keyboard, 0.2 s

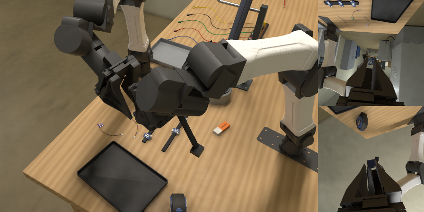R -56 490 445, 66 45 -60, 68 -1 74, 30. L -36 497 428, -63 57 53, -67 -4 -74, 17. Camera 1544, 0 73 68, 100 0 0

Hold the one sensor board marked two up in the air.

R> d1 L> x3
